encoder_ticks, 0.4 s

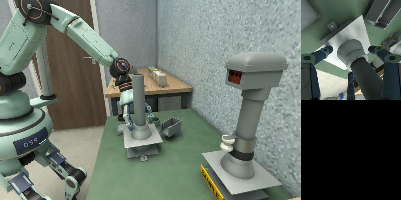R joints -24 29 98 -49 34 88, 553 157 112, 41 -21 -89, 80 -39 46, 99, tips 0 -58 146, 49 29 147, -50 29 147. Torso joints 150. Base. Camera 821 -310 418, -38 86 -35, 92 40 -2
1776,2376,3160,1491,2436,3053,99,0,-58,146,49,29,147,-50,29,147,150,0,0,2048

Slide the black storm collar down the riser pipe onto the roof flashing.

1774,2373,3162,1492,2437,3054,99,0,-58,146,49,29,146,-50,29,147,150,0,0,2048
